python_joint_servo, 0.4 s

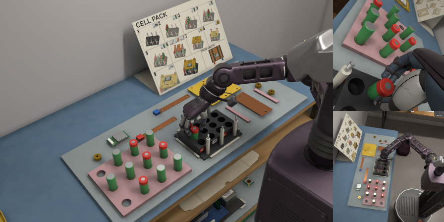R joints 78 54 -88 100 100 -50 -31, 490 -133 939, 0 1 -100, 34 94 1, 29, tips 13 19 104, 20 60 105, 5 61 105, -9 36 48, -18 35 43. Torso joints 684. Base. Camera -83 443 1708, 59 -48 -65, -66 -75 -4
arm.servo_j([1.359, 0.948, -1.545, 1.753, 1.742, -0.866, -0.542])
arm.gripper.move(0.029)
arm.move_thumb(0.013, 0.019, 0.104)
arm.move_index(0.020, 0.060, 0.105)
arm.move_middle(0.005, 0.061, 0.105)
arm.move_ring(-0.009, 0.036, 0.048)
arm.move_little(-0.018, 0.035, 0.043)
torso.move(0.684)
base.move(0.000, 0.000, 0.000)

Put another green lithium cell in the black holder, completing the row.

arm.servo_j([1.373, 0.951, -1.538, 1.760, 1.747, -0.881, -0.532])
arm.gripper.move(0.033)
arm.move_thumb(0.013, 0.017, 0.104)
arm.move_index(0.020, 0.062, 0.105)
arm.move_middle(0.005, 0.063, 0.105)
arm.move_ring(-0.009, 0.035, 0.053)
arm.move_little(-0.018, 0.033, 0.047)
